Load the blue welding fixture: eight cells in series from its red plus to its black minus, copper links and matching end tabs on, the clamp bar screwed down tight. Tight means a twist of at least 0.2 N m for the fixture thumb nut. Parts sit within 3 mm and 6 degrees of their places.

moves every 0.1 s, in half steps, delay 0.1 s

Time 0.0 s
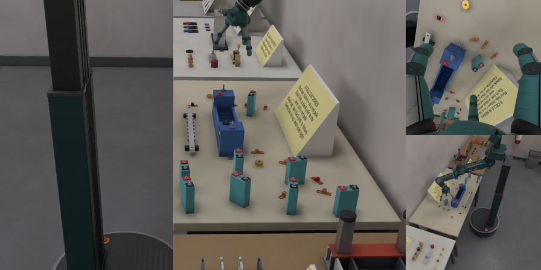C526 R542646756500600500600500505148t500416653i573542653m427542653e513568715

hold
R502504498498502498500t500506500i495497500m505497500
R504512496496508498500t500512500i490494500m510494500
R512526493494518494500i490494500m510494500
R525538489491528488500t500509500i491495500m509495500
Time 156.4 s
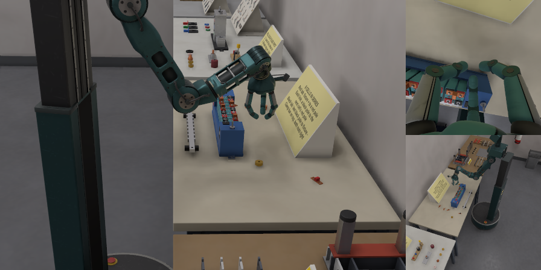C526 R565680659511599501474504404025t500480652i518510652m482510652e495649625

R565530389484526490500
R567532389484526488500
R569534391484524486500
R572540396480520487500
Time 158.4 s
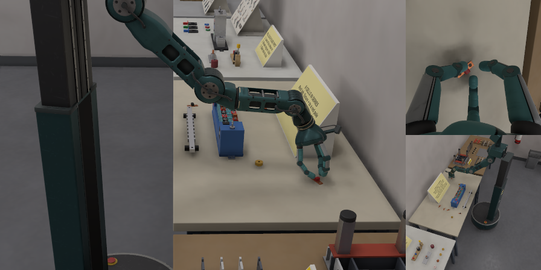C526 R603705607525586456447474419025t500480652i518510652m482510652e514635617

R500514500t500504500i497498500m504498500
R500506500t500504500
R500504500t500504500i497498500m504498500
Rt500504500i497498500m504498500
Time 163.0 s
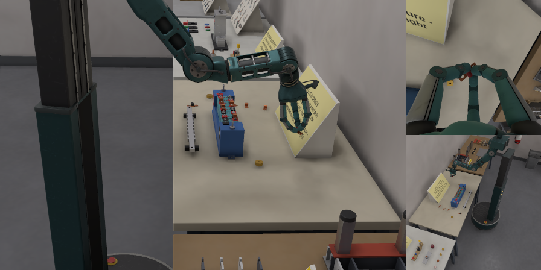C526 R584674636525595484502483401005t500485652i503502650m487508652e504620621

R435496625504420514500i494495496m510492494
R435496625503420510500i495495496m510492494
R433496623505420507500i495495496m510491494
R433496623508420503500i495495496m510491494
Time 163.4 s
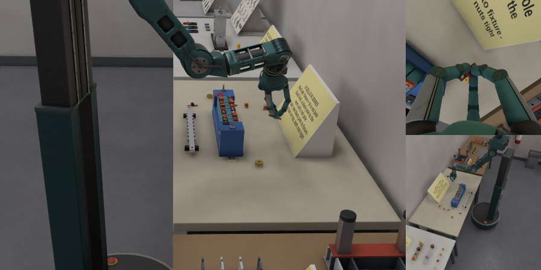C526 R570673663523597500557487419005t500485652i503502650m487508652e503620630

R433496623512422498500i495495496m510491494
R433496619513424494500i495495496m509491494
R431496619517426491500i495495496m509491494
R428496618518426487500i495495496m509491494
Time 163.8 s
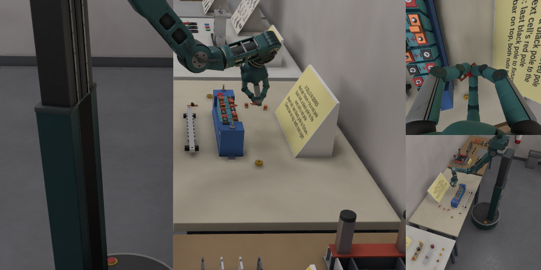C526 R556673689521595522591489460005t500485652i503502650m487508652e501619639

R426496614522426485500i495495496m509491494
R423498610522426485500i495495496m509491494
R420502605520424483500i495495496m509491494
R422506590516428486500i495495496m509491494
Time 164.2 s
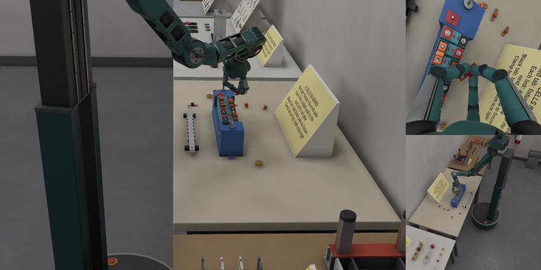C526 R539672713513588545597480511005t500485652i503502650m487508652e496618648

R429512569511434490500i495495496m509491494
R446518546503448493500t500509495i496495496m509491494
R467524525499468496500t500508496i497496498m508492495
R485520510498486498500t500507497i500498500m506493497
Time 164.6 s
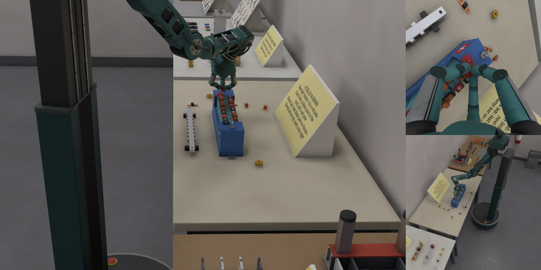C526 R527676724500586551585473545005t500486651i503502650m487508652e496614656

R496510501498494500500i499498499m506493496
Ri499497499m506493496
Ri499497499m506493496
Ri499497499m506493496
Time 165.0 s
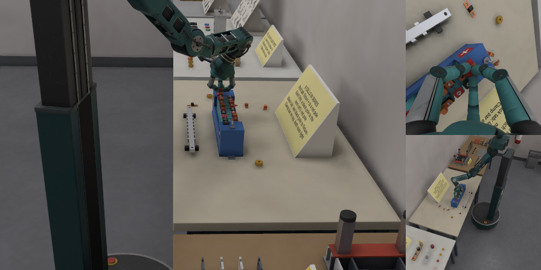C526 R527677724498586551584474547006t500485652i504502651m487508652e496613657

Ri499497499m506493496
Ri499497499m506493496
R500502500i499497499m506493496
R500504500500498502500i499497499m506493496
R498504500502494502500i499497499m506493496
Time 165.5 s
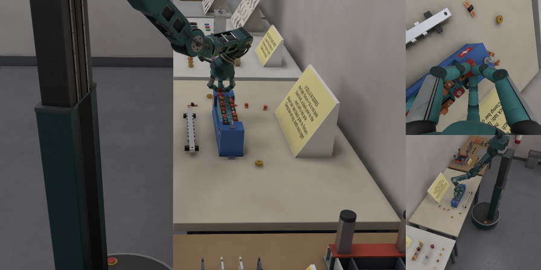C526 R527678724497586551584475548006t500485652i504502651m487508652e496613658

R500504500i499497499m506493496
R500506498500496500500i499497499m506493496
R500508500i499497499m506493496
R500510500i499497499m506493496
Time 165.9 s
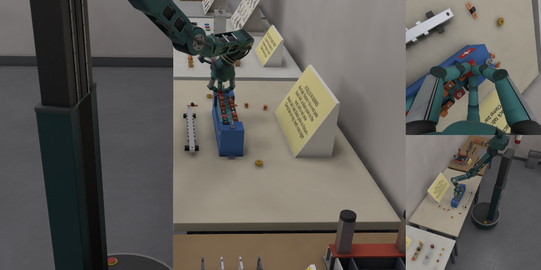C526 R526679724496586551583474550006t500485652i504502651m487508652e497612658

R500512500i499497499m506493496
Ri499497498m506493496
Ri499497498m506493496
Ri499497499m506493496
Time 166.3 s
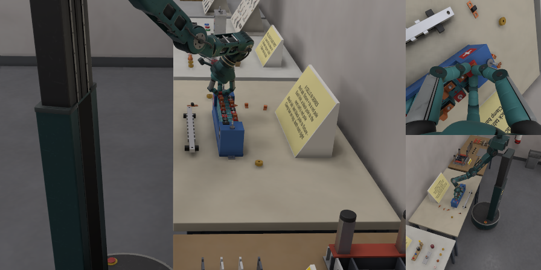C526 R527681724496586551583474550006t500485652i504502650m487508652e498611658

Ri499497499m506493496
Rt500505497i499498499m505495497
R498502500t500502499i500499499m502498499
Rt500499500i501500500m499500500
Rt500499500i501501500m499501500
R500502498t500498500i502501500m498501500
Rt500497500i503502500m498501500
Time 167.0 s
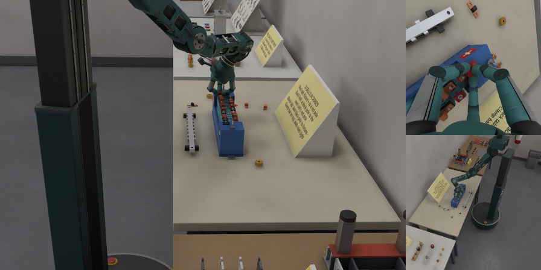C526 R526681724496586551583474550010t500484652i505503651m485509652e498611658

R500498500t500496500i503502500m497502500
R500484500m496502500
R500472502502500500500t500499500i507504501m499501500
R502468502506502497500i508505501
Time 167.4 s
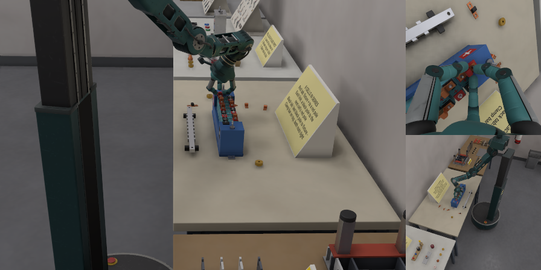C526 R526677724496585552583474550018t500480652i510506651m482510652e497612658

R502468502511504494500t500501501i508504502
R500468500517506491500
R498466500522506487500
R495468497518504487500
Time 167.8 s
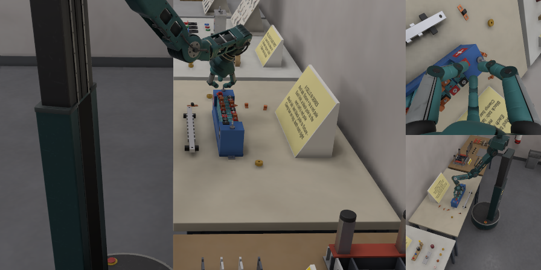C526 R527671725503580561582464543022t500481653i516509652m483510652e492619652

R497474494513500490500t500499500i501501500
R499486496507498495500
R500496500
hold
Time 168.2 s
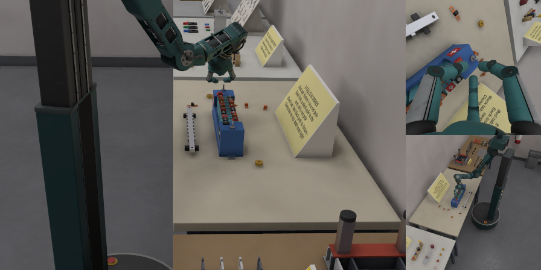C526 R526667724507575565580457541023t500480653i517510652m483510652e489622648

hold
hold
B500500503
B500500509
B500500516
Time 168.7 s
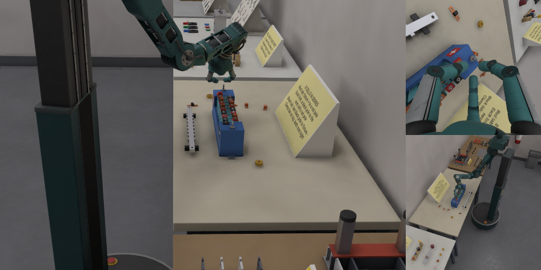C526 R526667724506575565580457542023t500480653i517510652m483510652e489622649

B500500522
B500500528
R498500500 B500500534
R498500500 B500500540
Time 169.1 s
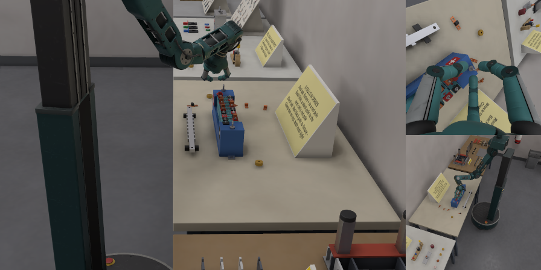C526 R517667732501575566577457548023t500480653i517510652m483510652e486622653

B500500545
B500500551
B500500556
B500500561
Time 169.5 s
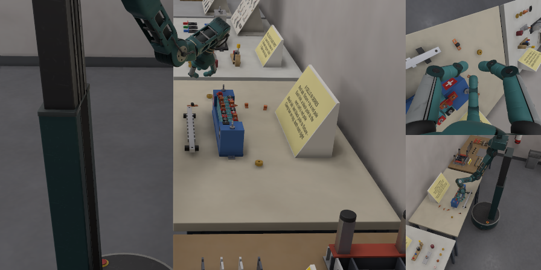C526 R502667741493575565570457557023t500480653i517510652m483510652e481622660

R498500502 B500500565
B500500569
B500500573
B500500577
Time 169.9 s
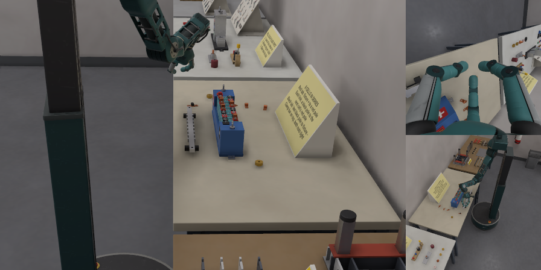C526 R477667752480575563558457570023t500480653i517510652m483510652e471622669

B500500580
B500500582
B500500584
B500500586
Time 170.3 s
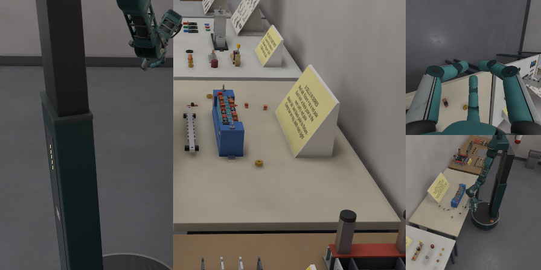C526 R445667758466575556540457581023t500480653i517510652m483510652e458622676

B500500588
B500500589
B500500589
B500500589
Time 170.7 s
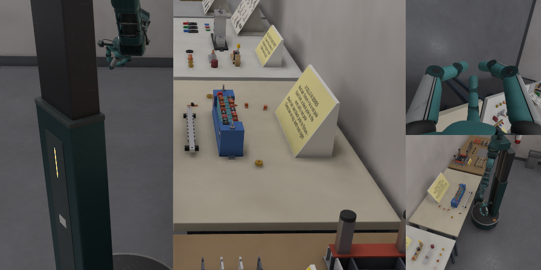C526 R409667756453575546518457589023t500480653i517510652m483510652e443622680

B500500588
B500500587
B500500585
B500500583
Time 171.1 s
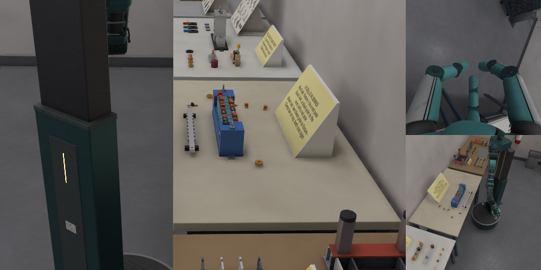C526 R375667746443575532495457590023t500480653i517510652m483510652e427622681

B500500581
B500500578
B500500574
B500500571
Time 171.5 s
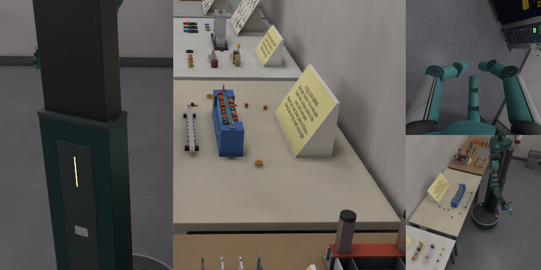C526 R347667728437575518474457587023t500480653i517510652m483510652e413622677

B500500566
B500500562
B500500557
B500500552
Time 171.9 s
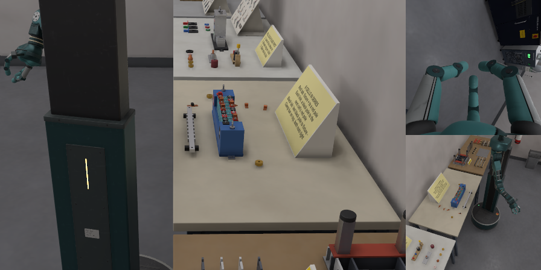C526 R328667709435575506458457580023t500480653i517510652m483510652e403622672

B500500547
R502500502 B500500541
B500500535
B500500529
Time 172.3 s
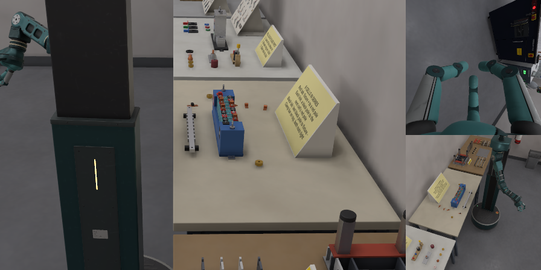C526 R317667695434575497448457574023t500480653i517510652m483510652e396622668

B500500524
B500500517
R502498502 B500500510
B501500504
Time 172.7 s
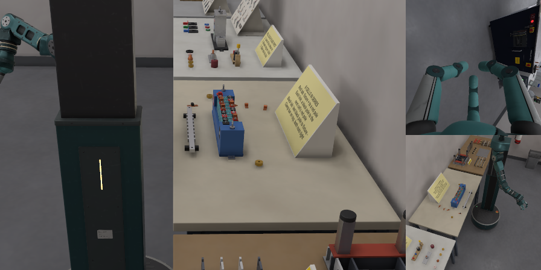C526 R312667687435575493443457570023t500480653i517510652m483510652e394622666

B505500501
B512500500
B521500500
B530500500
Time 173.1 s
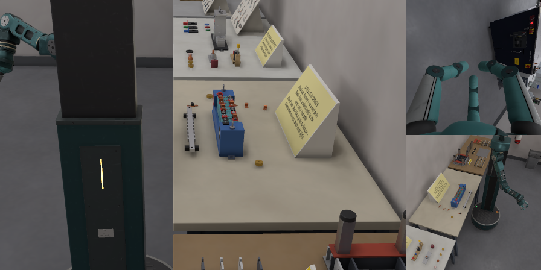C526 R312667691435575493443457570023t500480653i517510652m483510652e393622671

B538500500
B546500500
B553500500
B559500500
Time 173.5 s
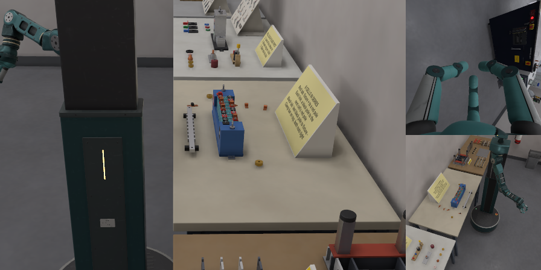C526 R310667710435575493443457570023t500480653i517510652m483510652e392622689

B563500500
B568500500
B571500500
B572500500
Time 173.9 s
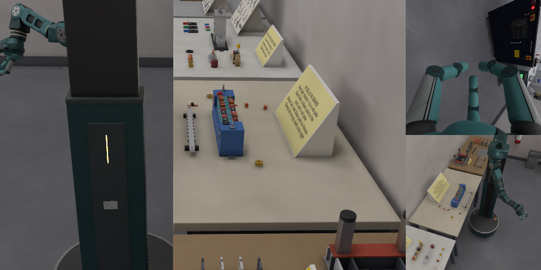C526 R309667734435575493443457570023t500480653i517510652m483510652e390622717

B572500500
B572500500
B570500500
B567500500
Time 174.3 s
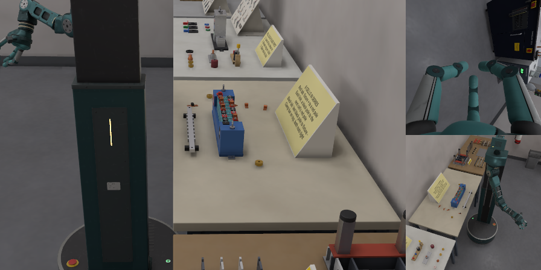C526 R307667768435575493443457570023t500480653i517510652m483510652e388622747

B563500500
R500500498 B558500500
B552500500
B545500500
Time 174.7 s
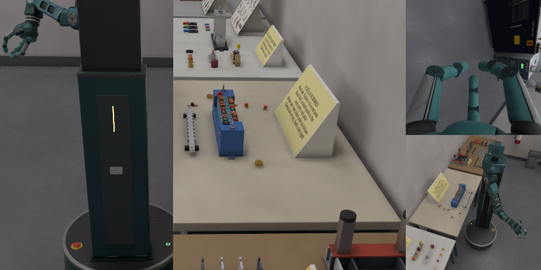C526 R305667791435575492443457570023t500480653i517510652m483510652e387622772

B538500500
B529500500
B520500500
B511500500
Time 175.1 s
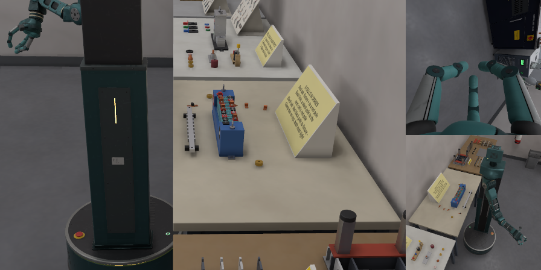C526 R304668806435575492443458570023t500480653i517510652m483510652e386622785

B504500498
B500500491
B499500481
B500500469
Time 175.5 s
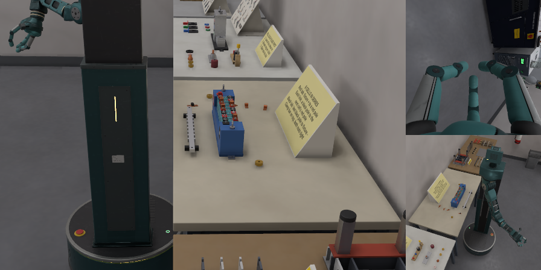C526 R305667808435575494444457571023t500480653i517510652m483510652e387622787

R502500504 B500500459
B500500450
R502500504 B500500441
B500500434
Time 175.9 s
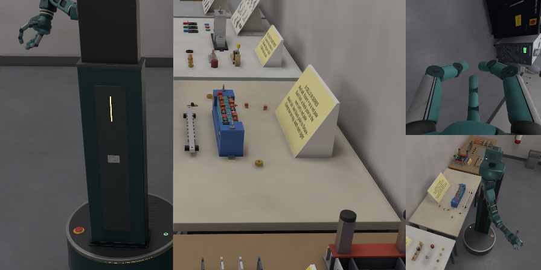C526 R315667823434575502453457577023t500480653i517510652m483510652e394622792

B500500428
B500500424
R502500502 B500500420
B500500417
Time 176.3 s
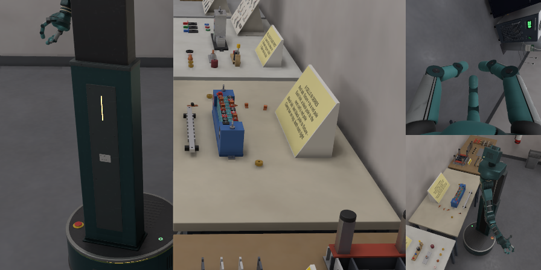C526 R335667845436575516471457586023t500480653i517510652m483510652e406622798

B500500417
B500500419
B500500421
B500500424
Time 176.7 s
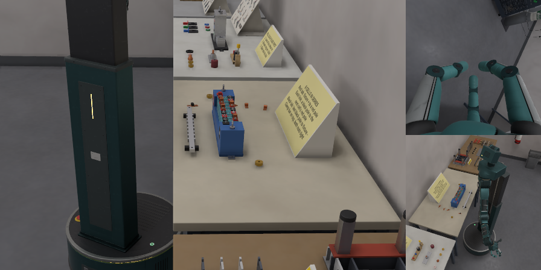C526 R364667864442575530492457590023t500480653i517510652m483510652e421622801

B500500430
B500500437
B500500444
R497500500 B500500453
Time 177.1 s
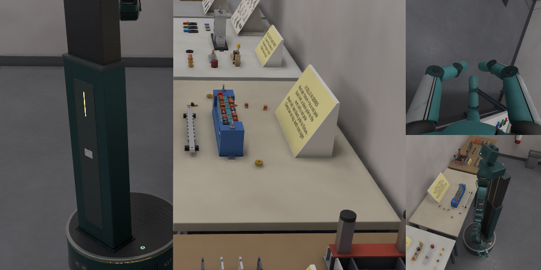C526 R390667874449575541510457590023t500480653i517510652m483510652e433622801

B500500462
B500500473
B500500484
R497500500
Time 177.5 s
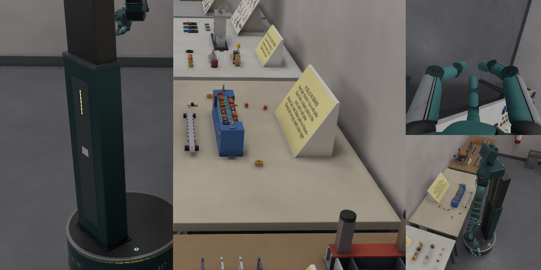C526 R404667877454575547519457588023t500480653i517510652m483510652e438622800

hold
hold
hold
hold
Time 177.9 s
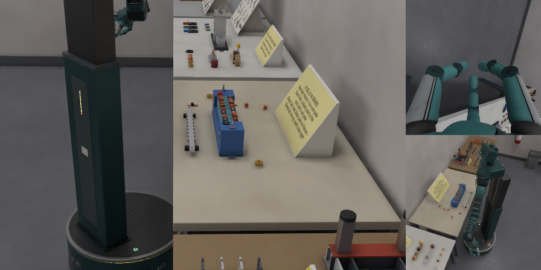C526 R404667877454575547519457588023t500480653i517510652m483510652e438622800

R513508485499506501500t500499500i501501500m499500500
R530518470497514503500
R548530449495526506500
R565538432490534508500
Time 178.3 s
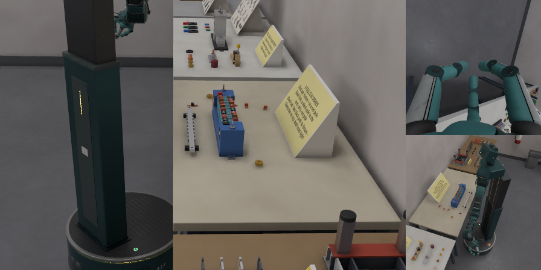C526 R408670873456575549526459587025t500479653i518510652m482510652e440627792

R581546414485542505500
R587546406482546505500
R587544404480548504500
R587542404479550502500
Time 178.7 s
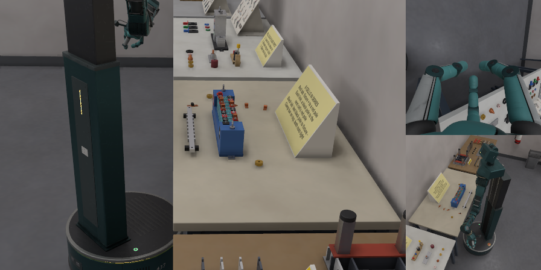C526 R425679855468579552554470579025t500479653i518511652m482510652e444635771

R587540404479552502500
R590538403479554502500
R591534402479558502500
R591530402477560501500
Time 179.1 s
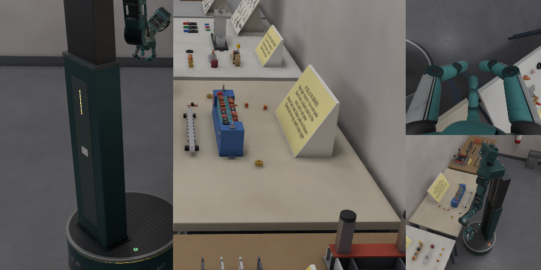C526 R444687834486587548581482556025t500479653i518511652m482510652e442637754

R591528399477562501500
R593526400479562500500
R591524402482564500500
R590522401483564498500
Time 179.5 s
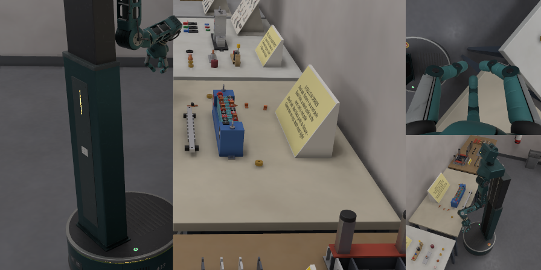C526 R464693813503593537598490518025t500479653i518511652m482510652e434636745

R587518401486564498500
R583514402486560498500
R577510403489558498500
R573510401491554495500
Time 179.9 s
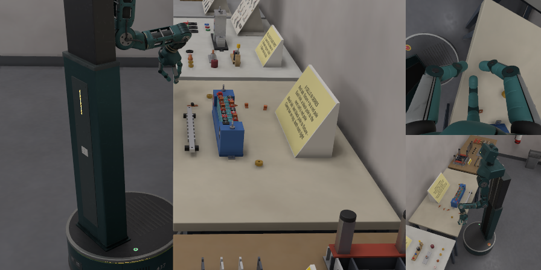C526 R482697792516596523596490474025t500479653i518511652m482510652e429636748

R567508399494552492500
R559508399497548492500
R550510403498546493500
R545514409500542492500
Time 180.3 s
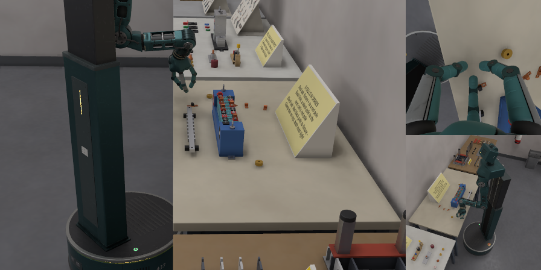C526 R495698771527595513580486442025t500479653i518511652m482510652e428636753

R535514429500532492500
R523512451500522494500
R512508475
hold
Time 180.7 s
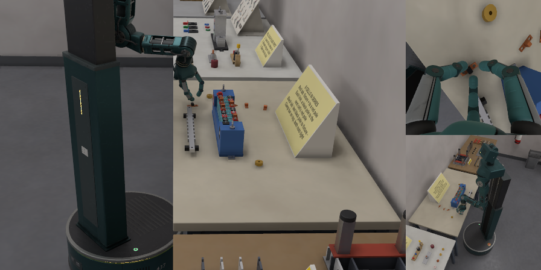C526 R501701757532594508565484426025t500479653i518511652m482510652e430636755

R503500500499500499500
hold
R500502500
R501512499
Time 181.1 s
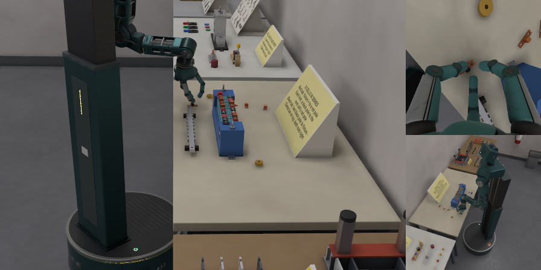C526 R501701757533594507565483426025t500479653i518511652m482510652e430636755

R501524499
R501528499
R500522500500500497500t500503500i498499500m502499500
R500514500t500505500i496498500m504498500
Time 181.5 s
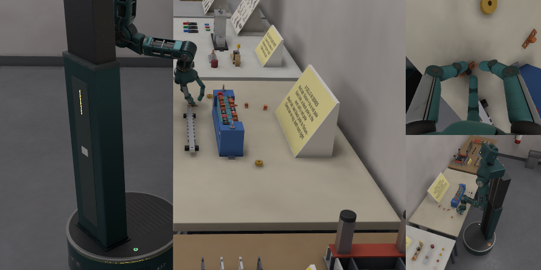C526 R502706756533594507565483426025t500479653i518511652m482510652e431636755

R500508500500500500500t500505500
Rt500505500i496497500m504498500
Rt500505500i496497500m504498500
Rt500499500i496497500m499500500
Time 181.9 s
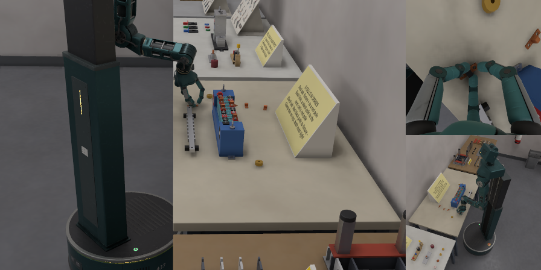C526 R502707757534594507565483426016t500485653i514508653m485509653e431636755

Rt500499500i495497500
Ri495497500
Ri495497500
Ri495497500
